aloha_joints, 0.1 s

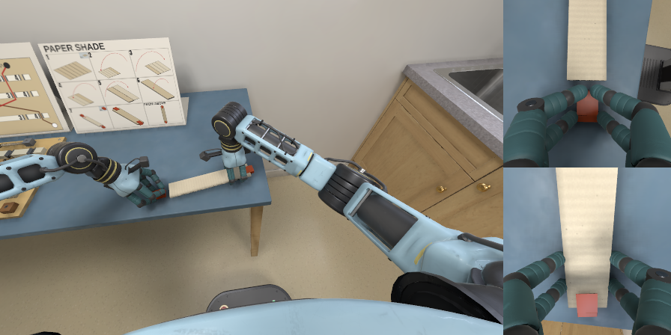R joints 52 5 -56 76 45 -102 43, 494 -1 875, 0 2 -100, 98 18 0, 45, tips 19 -30 131, 19 31 131, -19 31 131, -19 -31 131. L joints 95 69 -117 107 -73 50 -142, 451 236 886, 7 -43 -90, -98 -18 1, 2, tips 19 11 128, 19 -7 127, -19 -18 130, -19 19 130. Torso joints 715. Base. Camera 126 -8 1406, 58 -8 -81, -13 -99 0
[1.660, 1.198, -2.046, 1.859, -1.270, 0.877, -2.486, 0.02, 0.019, 0.011, 0.128, 0.019, -0.007, 0.127, -0.019, -0.018, 0.130, -0.019, 0.019, 0.130, 0.906, 0.087, -0.978, 1.319, 0.793, -1.782, 0.750, 0.41, 0.019, -0.030, 0.131, 0.019, 0.031, 0.131, -0.019, 0.031, 0.131, -0.019, -0.031, 0.131, 0.715, 0.000, 0.000, 0.000]

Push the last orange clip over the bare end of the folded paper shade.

[1.657, 1.178, -2.042, 1.863, -1.279, 0.865, -2.469, 0.01, 0.019, 0.011, 0.128, 0.019, -0.007, 0.127, -0.019, -0.006, 0.127, -0.019, 0.008, 0.127, 0.904, 0.088, -0.978, 1.320, 0.793, -1.779, 0.749, 0.27, 0.019, -0.026, 0.130, 0.019, 0.024, 0.130, -0.019, 0.024, 0.129, -0.019, -0.024, 0.130, 0.715, 0.000, 0.000, 0.000]
